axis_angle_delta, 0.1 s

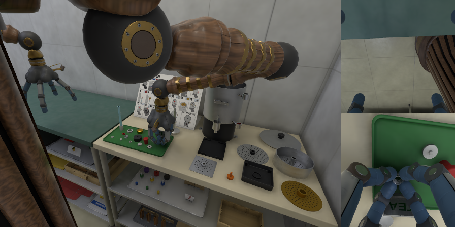R 481 -97 25, 5 3 -100, 57 82 5, 14, tips 0 -17 178, 17 0 178, -1 16 178, -17 -1 178. L 354 475 188, 1 0 -100, 68 -74 0, 195, tips 0 110 179, 110 0 179, 0 -110 179, -110 0 179. Base. Camera -147 -403 548, 82 34 -46, 39 -92 2

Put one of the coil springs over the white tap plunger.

right position: 0.0 -0.3 2.4; gripper: 0.0; thumb: 0.0 0.6 -0.3; index: -0.9 0.0 -0.5; middle: 0.0 -0.9 -0.5; ring: 0.9 0.1 -0.5
left position: 0.0 0.0 0.0
base: 0.0 0.0 0.0
